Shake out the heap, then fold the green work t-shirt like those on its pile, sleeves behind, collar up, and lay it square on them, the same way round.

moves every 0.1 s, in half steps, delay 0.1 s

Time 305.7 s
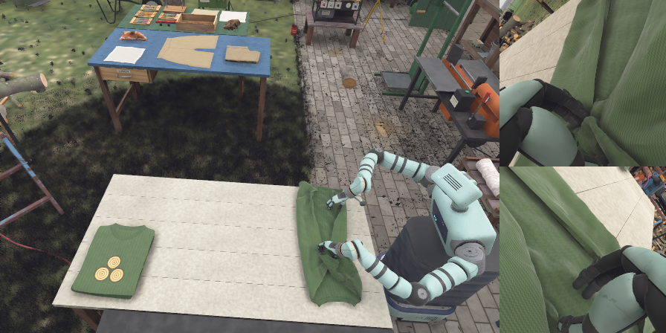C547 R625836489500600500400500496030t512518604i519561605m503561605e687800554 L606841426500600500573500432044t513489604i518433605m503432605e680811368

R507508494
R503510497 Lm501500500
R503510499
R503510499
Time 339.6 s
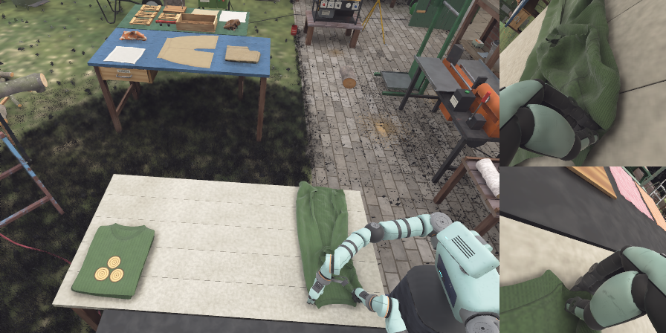C547 R580842372500600500429500429000t515536603i518548605m507546604e654805434 L629842371500600500554500416000t514462603i518452605m506459602e663812283

R504482484 L504484484t505467477
R503482482 L503482482m498507496
R504484478 L500482478
R504482482 L501482481
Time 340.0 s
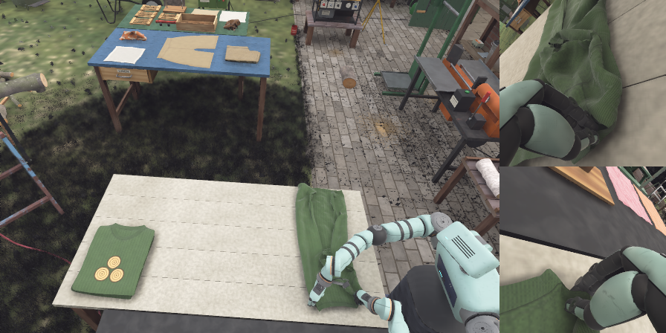C547 R580839368500600500430500429000t515536603i518548605m507546604e654802429 L629839368500600500553500415000t514462603i519453605m505459602e665810280

R505478491 L502480490t505467477i497528484
R504474500 L501476496
R505474504 L502474501
R507474505 L503472503
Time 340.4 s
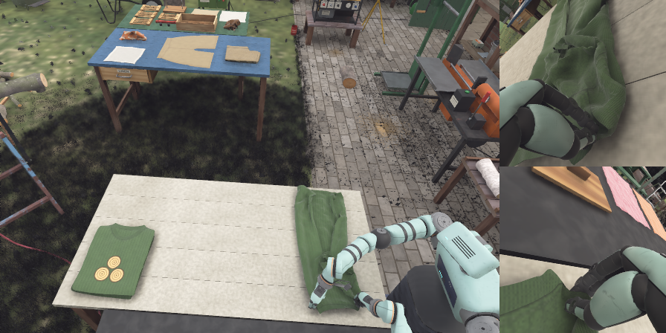C547 R580835365500600500429500429000t515536603i518548605m507546604e656799424 L629835365500600500553500416000t512460602i518454605m502461602e667807278

R507472505 L502472505m502506496
R506470507 L502470505t507468477
R507468509 L502470507
R508470512 L501470509
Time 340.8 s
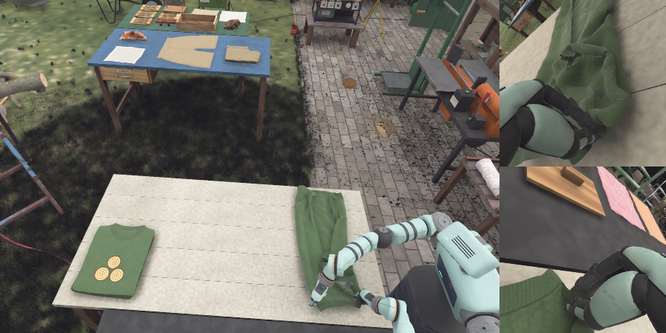C547 R580829366500600500429500429000t515536603i518548605m507546604e656796423 L629829365500600500553500415000t512460602i518454605m502461602e666804279

R508470512 L503470510
R506470513 L502470511
R506470513 L504470512
R508472514 L504472512
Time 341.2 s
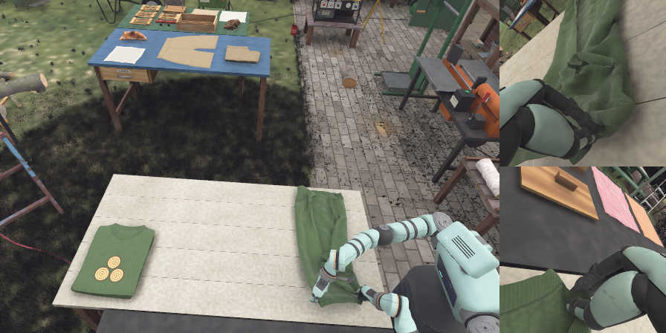C547 R580823368500600500429500429000t515536603i518548605m507546604e656793424 L629823367500600500553500415000t512460602i518454605m502461602e664800281

R509476516 L502474511
R507478515 L501478513
R506482513 L502482511
R507486509 L503486508
